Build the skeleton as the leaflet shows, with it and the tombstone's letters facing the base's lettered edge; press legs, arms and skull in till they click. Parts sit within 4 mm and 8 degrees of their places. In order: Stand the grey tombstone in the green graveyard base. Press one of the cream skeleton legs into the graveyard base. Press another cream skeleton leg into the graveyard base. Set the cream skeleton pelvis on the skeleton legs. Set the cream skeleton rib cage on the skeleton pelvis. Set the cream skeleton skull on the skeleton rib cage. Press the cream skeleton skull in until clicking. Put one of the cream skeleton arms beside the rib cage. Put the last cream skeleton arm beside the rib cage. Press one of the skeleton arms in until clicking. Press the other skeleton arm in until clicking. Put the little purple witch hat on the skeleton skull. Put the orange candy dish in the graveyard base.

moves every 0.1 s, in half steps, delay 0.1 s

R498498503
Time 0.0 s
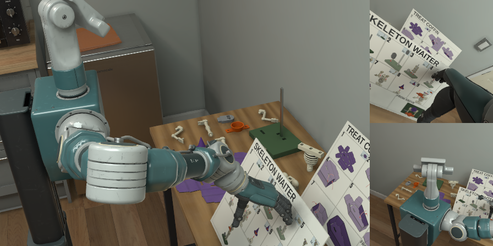C532 R523718486500600500598500518096t515488623i521606624m504606625r487607622l472604602e458629421

R498484503
R499460502
R497434500
R496416502
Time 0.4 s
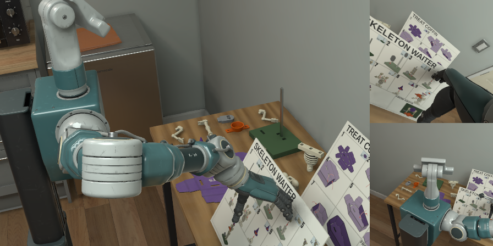C532 R523710486499600501598500518096t515488623i521606624m504606625r487607622l472604602e454624422

R498420503
R498436503
R498456503
R499468502
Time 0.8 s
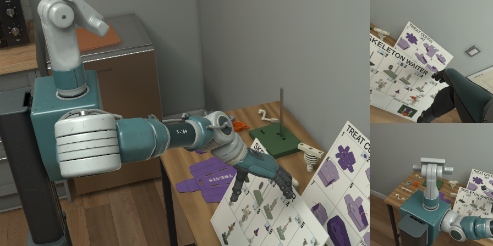C532 R523696486499600501598500518096t515488623i521606624m504606625r487607622l472604602e447617424

R499478502
R498484503
R498492503
hold
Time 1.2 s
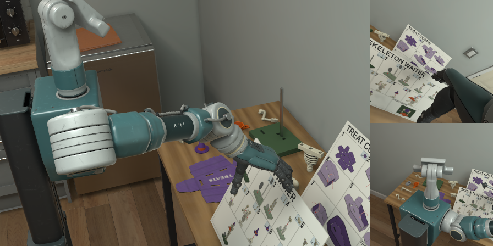C532 R523693486499600501598500518096t515488623i521606624m504606625r487607622l472604602e445616424

hold
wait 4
R495498503
hold
hold
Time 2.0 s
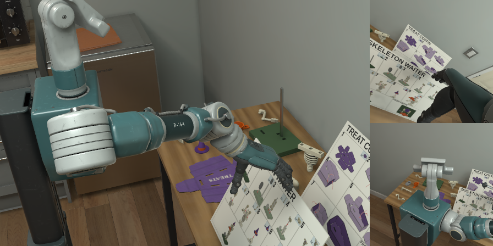C532 R523693486499600501598501518096t515488623i521606624m504606625r487607622l472604602e445616424

hold
hold
B501505502
B502513505
B503522508
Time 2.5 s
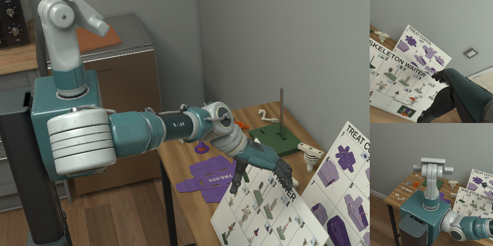C532 R523693488499600501598500519096t515488623i521606624m504606625r487607622l472604602e446616427

R497498510 B504531511
B505539514
B506546517
B507552520
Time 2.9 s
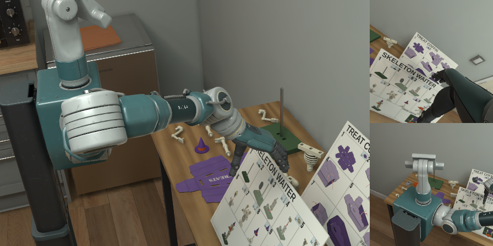C532 R523693510499600500597501523096t515488623i521606624m504606625r487607622l472604602e449615445

B508558522
B508562523
B508566524
B508569525
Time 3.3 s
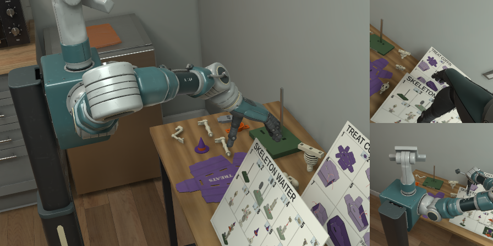C532 R523693544499600500596501529096t515488623i521606624m504606625r487607622l472604602e453615474

B509570526
B509570526
B509570526
B509569526
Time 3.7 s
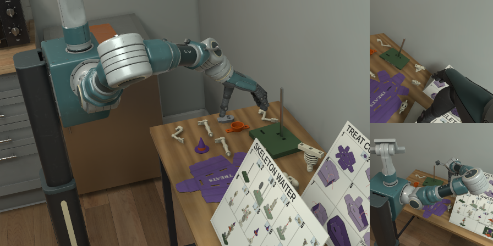C532 R519693584499600500593501537096t515488623i521606624m504606625r487607622l472604602e455616508

B508566525
B508562523
B507557521
B507552519
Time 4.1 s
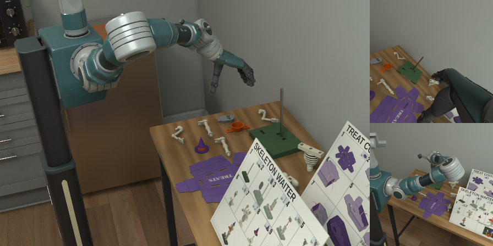C532 R513693619499600500590501543096t515488623i521606624m504606625r487607622l472604602e454616539

B506545517
B506538514
B504530511
B503522508
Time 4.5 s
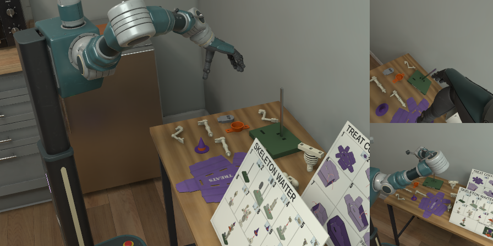C532 R508693641499600500588501547096t515488623i521606624m504606625r487607622l472604602e452616558

B502513505
hold
hold
hold
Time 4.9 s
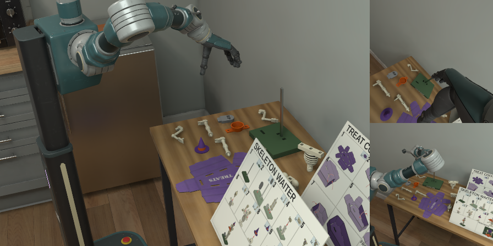C532 R507693645499600500588501548096t515488623i521606624m504606625r487607622l472604602e452616562

hold
hold
hold
hold
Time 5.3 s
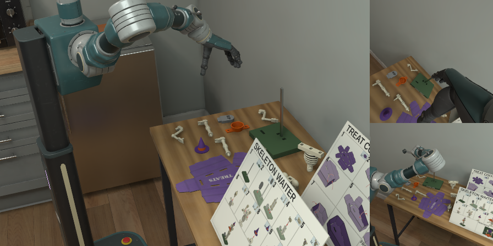C532 R507693645499600500588501548096t515488623i521606624m504606625r487607622l472604602e452616563

hold
hold
E491499
E469496
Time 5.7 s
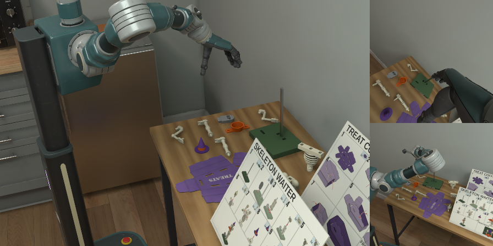C532 R507693645499600500588501548096t515488623i521606624m504606625r487607622l472604602e452616562

E438493
E404489
E377486
E359484
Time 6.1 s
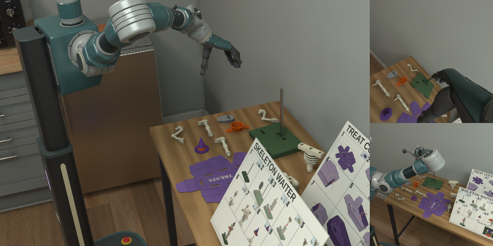C532 R507693645499600500588501548096t515488623i521606624m504606625r487607622l472604602e452616563

E354483
E362484
E382487
E413490
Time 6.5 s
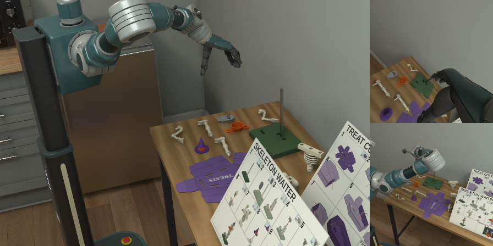C532 R507693645499600500588501548096t515488623i521606624m504606625r487607622l472604602e452616563

E449494
hold
hold
hold
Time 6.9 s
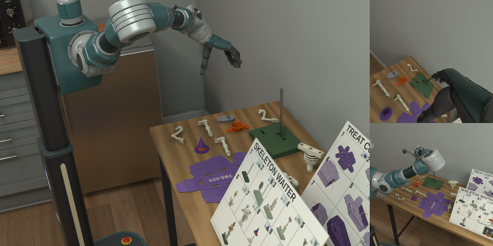C532 R507693645499600500588501548096t515488623i521606624m504606625r487607622l472604602e452616563

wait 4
Ri499500500m500491500r500498500
Ri497500500m500470494r500475500l501490505
Ri495500500m501447474r501445484l504460505
Ri495500500m502449453r502441459l507438484
